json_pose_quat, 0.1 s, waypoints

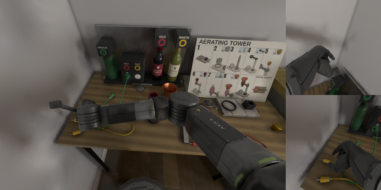R 447 242 877, 7 57 -82, 99 -11 0, 17, tips 15 24 124, 15 69 125, 6 44 74, -10 40 66, -22 39 59. L 591 85 1328, 87 -7 -50, -26 -90 -34, 17, tips 15 -24 124, 15 -70 125, 7 -44 74, -10 -40 66, -22 -40 59. Base. Head -7 44. Camera 107 -9 1351, 67 -9 -74, -12 -99 1
{"right": {"position": [0.447, 0.242, 0.877], "rotation": [0.201, -0.709, -0.637, -0.226], "gripper": 0.017, "thumb": [0.015, 0.024, 0.124], "index": [0.015, 0.069, 0.125], "middle": [0.006, 0.044, 0.074], "ring": [-0.010, 0.040, 0.066], "little": [-0.022, 0.039, 0.059]}, "left": {"position": [0.591, 0.085, 1.328], "rotation": [0.080, -0.840, 0.205, -0.496], "gripper": 0.017, "thumb": [0.015, -0.024, 0.124], "index": [0.015, -0.070, 0.125], "middle": [0.007, -0.044, 0.074], "ring": [-0.010, -0.040, 0.066], "little": [-0.022, -0.040, 0.059]}, "base": [0.000, 0.000, 0.000], "head": [-0.117, 0.761]}

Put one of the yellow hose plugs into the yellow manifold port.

{"right": {"position": [0.449, 0.250, 0.867], "rotation": [0.205, -0.708, -0.637, -0.225], "middle": [0.006, 0.043, 0.075], "ring": [-0.010, 0.040, 0.067], "little": [-0.021, 0.039, 0.059]}, "left": {"position": [0.592, 0.085, 1.327], "rotation": [0.082, -0.842, 0.203, -0.493], "middle": [0.007, -0.044, 0.073], "ring": [-0.010, -0.041, 0.066], "little": [-0.021, -0.040, 0.059]}, "head": [-0.129, 0.759]}
